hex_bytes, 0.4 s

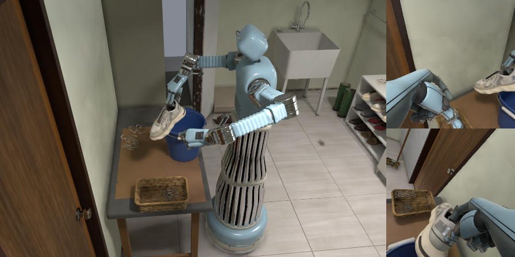R -76 1001 1555, 17 96 22, -71 28 -65, 5, tips 16 85 125, 24 106 128, 7 107 128, -10 65 58, -22 62 51. L 17 941 1147, 18 81 56, 97 -7 -21, 30, tips 17 -51 128, 16 -127 127, 7 -69 82, -9 -63 71, -21 -61 63. Camera 1477, 1 61 79, 100 -1 0

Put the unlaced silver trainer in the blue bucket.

5B64AA8E78476FA4C3FFF8008008008008008008008008008008008008008008008037FF801800800800B82800800800800800800800800800800800800800800800
